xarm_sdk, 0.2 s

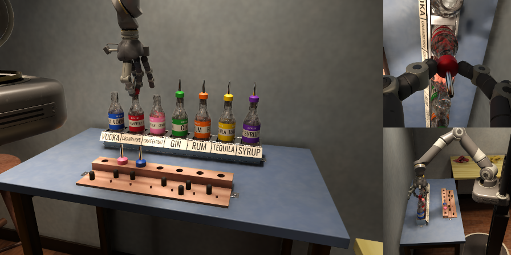R 601 162 230, 7 2 -100, 95 29 7, 24, tips 0 -25 174, 30 95 176, 0 23 177, -30 95 176. Camera -139 -516 406, 82 48 -31, 51 -86 1
arm.set_servo_cartesian([600.9, 161.9, 229.9, 176.0, 0.1, 107.0])
arm.set_gripper_position(136)
arm.move_thumb(0.0, -24.5, 174.1)
arm.move_index(30.3, 95.1, 176.1)
arm.move_middle(0.0, 23.2, 176.9)
arm.move_ring(-30.3, 94.9, 175.9)

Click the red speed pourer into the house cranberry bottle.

arm.set_servo_cartesian([601.2, 162.2, 237.7, 176.3, 0.1, 107.0])
arm.set_gripper_position(52)
arm.move_thumb(0.0, 5.1, 161.3)
arm.move_index(30.3, 95.5, 175.8)
arm.move_middle(0.0, -23.7, 151.4)
arm.move_ring(-30.3, 95.0, 175.8)
